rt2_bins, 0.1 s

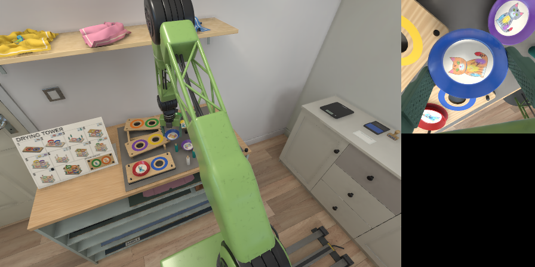R 822 5 137, 0 -1 -100, -44 -90 0, 91. Base. Camera 16 162 921, 66 -28 -69, -39 -92 0

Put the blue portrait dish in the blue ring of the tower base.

0 116 143 128 127 127 113 55 128 128 128
